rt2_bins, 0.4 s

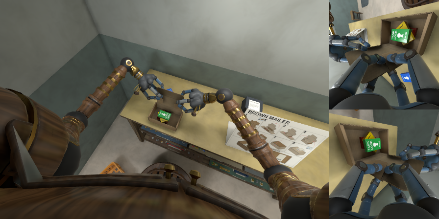R 575 22 185, 12 76 -64, 81 31 50, 16, tips 0 -21 178, 13 1 174, 0 14 175, -16 0 175. L 601 152 186, -17 -75 -64, -63 58 -51, 15, tips 0 24 174, 10 2 173, -1 -10 174, -12 0 174. Base. Camera 101 15 916, 48 11 -87, 22 -98 0

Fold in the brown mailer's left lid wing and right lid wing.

0 126 127 127 127 122 128 234 128 117 134 134 133 131 127 133 130 122 129 131 126 133 127 128 123 129 238 128 137 132 149 138 146 123 110 142 111 126 139 128 128 128
